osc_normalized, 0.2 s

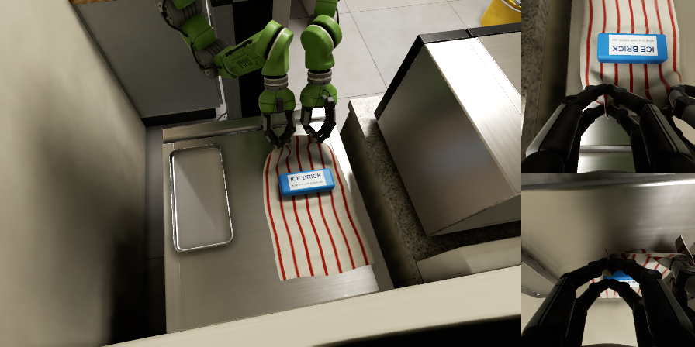R 444 -49 65, 50 -5 -87, 10 99 1, 0, tips 18 -5 147, 18 11 147, -18 6 147, -18 -3 148. L 454 60 66, 50 -5 -86, -10 -99 0, 0, tips 18 3 147, 18 -6 149, -18 -11 147, -18 5 148. Base. Camera 857 -208 743, -43 11 -90, 25 97 0

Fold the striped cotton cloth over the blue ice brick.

[0.236, -0.022, 0.085, 0.000, 0.000, 0.000, 1.00, 0.000, 0.000, 0.000, 0.000, 0.000, 0.000, 0.000, 0.000, 0.000, 0.000, 0.000, 0.000, 0.239, -0.025, 0.083, 0.000, 0.000, 0.000, 1.00, 0.000, 0.000, 0.000, 0.000, 0.000, 0.000, 0.000, 0.000, 0.000, 0.000, 0.000, 0.000, 0.000, 0.000, 0.000]
